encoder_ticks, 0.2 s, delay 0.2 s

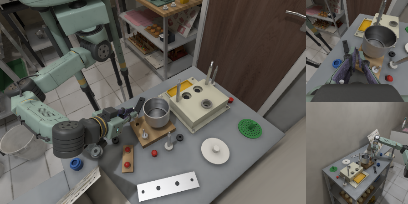R joints 67 92 -77 92 148 -97 -79, 643 -15 116, -35 73 -58, 90 43 0, 7. Torso joints 597. Base. Camera 990 -92 609, -56 27 -78, 50 86 -6
2809,3098,1171,3100,3729,946,1146,7,597,0,0,2048

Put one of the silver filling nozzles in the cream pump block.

2750,3231,1232,3277,3644,952,1139,0,597,0,0,2048
